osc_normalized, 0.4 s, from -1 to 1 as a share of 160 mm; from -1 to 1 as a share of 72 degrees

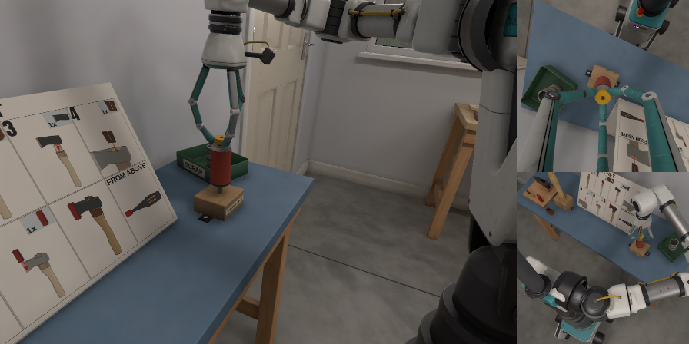R 483 -189 167, 0 0 -100, 27 96 0, 24, tips 0 -18 199, 16 9 199, -17 10 199. Camera 246 391 392, 23 -87 -43, -95 -29 8

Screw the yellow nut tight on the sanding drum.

[0.005, 0.001, 0.002, 0.000, 0.000, -0.007, 0.89, 0.000, -0.015, 0.005, 0.022, 0.012, 0.009, -0.020, 0.008, 0.007]
